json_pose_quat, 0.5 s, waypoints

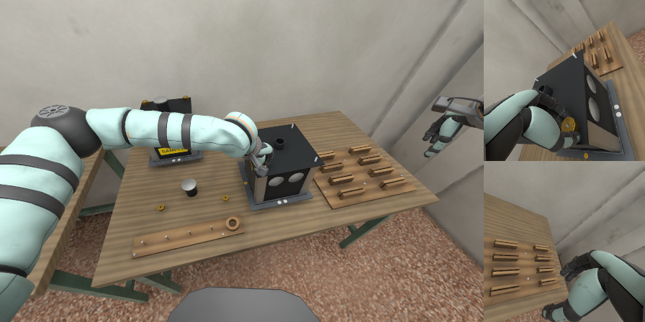R 441 -421 1123, 0 0 -100, 82 -58 0, 50, tips 13 8 105, 18 70 105, 3 71 105. L 466 -43 996, 0 1 -100, -77 64 1, 17, tips 14 -25 105, 18 -57 106, 3 -53 105. Base. Head 2 42. Camera 129 3 1395, 67 2 -74, 3 -100 0
{"right": {"position": [0.441, -0.421, 1.123], "rotation": [0.002, -0.888, -0.460, 0.000], "gripper": 0.050, "thumb": [0.013, 0.008, 0.105], "index": [0.018, 0.070, 0.105], "middle": [0.003, 0.071, 0.105]}, "left": {"position": [0.466, -0.043, 0.996], "rotation": [0.001, -0.425, 0.905, 0.005], "gripper": 0.017, "thumb": [0.014, -0.025, 0.105], "index": [0.018, -0.057, 0.106], "middle": [0.003, -0.053, 0.105]}, "base": [0.000, 0.000, 0.000], "head": [0.033, 0.730]}

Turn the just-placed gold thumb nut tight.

{"right": {"position": [0.440, -0.423, 1.122], "thumb": [0.013, 0.007, 0.105], "index": [0.018, 0.071, 0.105]}, "left": {"position": [0.466, -0.045, 0.995], "rotation": [0.000, 0.114, 0.993, 0.002], "gripper": 0.002, "thumb": [0.013, -0.029, 0.103], "index": [0.018, -0.052, 0.105], "middle": [0.004, -0.052, 0.105]}, "head": [0.035, 0.729]}
